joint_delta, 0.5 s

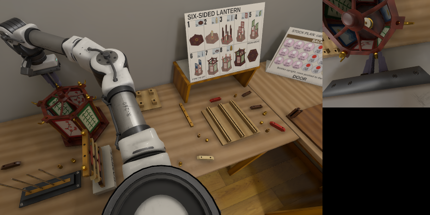R joints -16 97 -90 54 -84 95 -132, 728 457 229, 1 -1 -100, -37 93 -1, 12. Torso joints 676. Base. Head 0 52. Camera 245 0 680, 62 0 -79, 0 -100 0

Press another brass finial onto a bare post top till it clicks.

R501499499502499499501518 B500500500 E500499
